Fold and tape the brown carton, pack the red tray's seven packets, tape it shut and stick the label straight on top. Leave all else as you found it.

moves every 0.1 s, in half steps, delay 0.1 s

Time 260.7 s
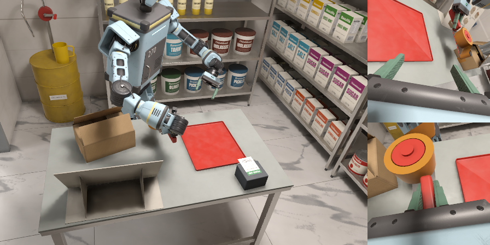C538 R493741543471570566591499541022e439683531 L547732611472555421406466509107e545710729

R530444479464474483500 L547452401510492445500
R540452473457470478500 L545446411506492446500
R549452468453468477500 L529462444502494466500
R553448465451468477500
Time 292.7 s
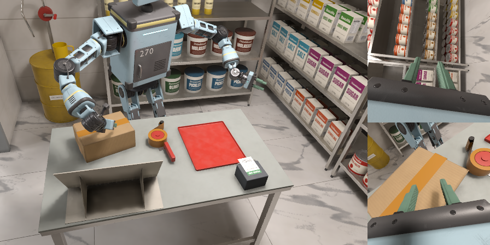C538 R412740544519564574597500475050e363674562 L651745656588518456484598508037e579689737

B502505416
B502505417
B502505419
B502505420
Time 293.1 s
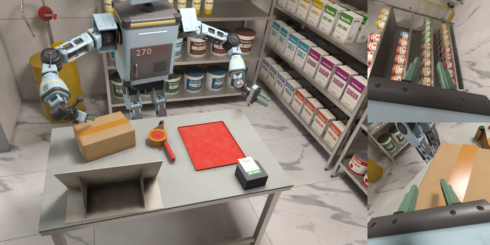C538 R383740558537564567588500452050e340674588 L643745608574518435487598512037e593689704

B501505422
B501505426
B502504430
B502504434
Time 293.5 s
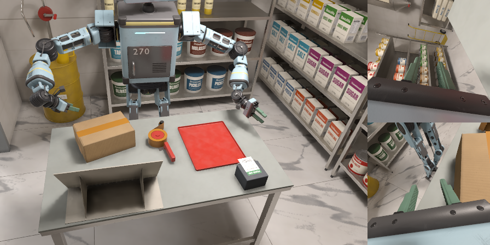C538 R361740578551564557574500433050e326674617 L625745567558518420490598514037e599689672

B501504440
B501504445
B501503451
B501502458
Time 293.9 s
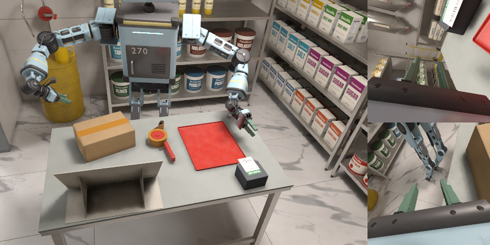C538 R348740595560564547562500422050e320674640 L606745540543518412493598516037e598689648

B501502465
B501502471
B500502478
B500501486
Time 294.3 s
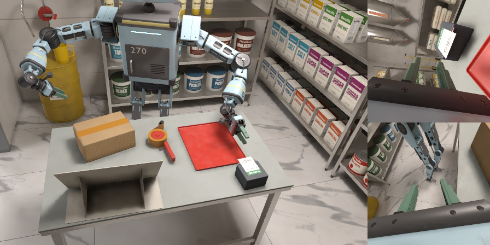C538 R342740605564564542555500416050e318674652 L594745527535518408494598517037e596689635

hold
hold
hold
hold
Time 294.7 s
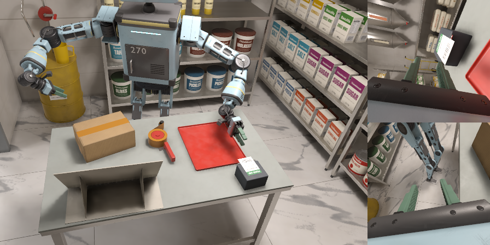C538 R341740606565564541554500416050e318674653 L593745526534518408494598517037e596689634

hold
L497542483500502500500
L496580465
L498584455500504500500
